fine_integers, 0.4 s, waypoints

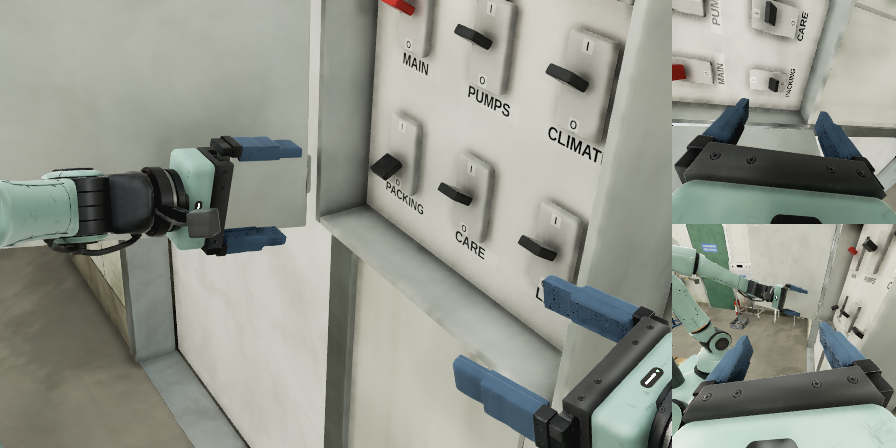R 316 -78 1272, -18 98 -7, 95 19 24, 94. L 325 304 1210, 98 0 -18, -18 0 -98, 94. Camera -78 -437 1653, 47 73 -49, 85 -53 3
31574,-7839,127158,-9773,-15054,-12203,9400,32483,30375,120993,-13418,13401,-11138,9359

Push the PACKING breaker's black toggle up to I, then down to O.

done
